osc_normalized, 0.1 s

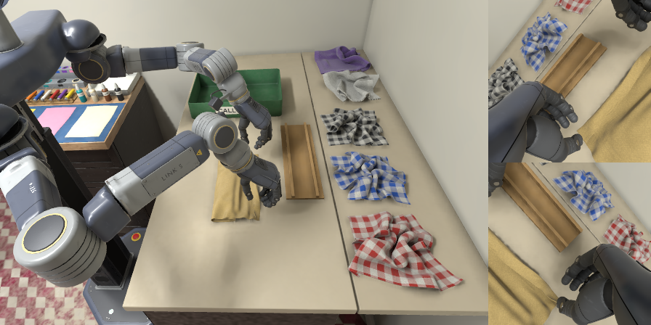R 577 -166 72, -17 -4 -98, 95 24 -17, 17, tips 15 31 124, 21 63 125, 4 62 126, -13 63 122, -28 64 109. L 562 30 73, -17 5 -98, -95 26 17, 17, tips 15 -31 124, 21 -62 125, 4 -62 125, -13 -62 122, -28 -65 109. Base. Camera 602 -637 641, -7 71 -70, 100 4 -7

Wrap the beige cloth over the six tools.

[-0.007, -0.028, 0.009, 0.001, -0.012, 0.015, 0.65, 0.000, 0.000, 0.000, 0.000, 0.000, 0.000, 0.000, 0.000, 0.000, 0.000, 0.000, 0.000, 0.000, 0.000, 0.000, -0.011, -0.010, 0.002, 0.001, 0.002, 0.014, 0.55, -0.001, 0.029, -0.002, -0.001, -0.031, 0.000, -0.002, -0.027, -0.001, 0.000, -0.030, 0.000, 0.000, -0.034, 0.000, 0.000, 0.000, 0.000]
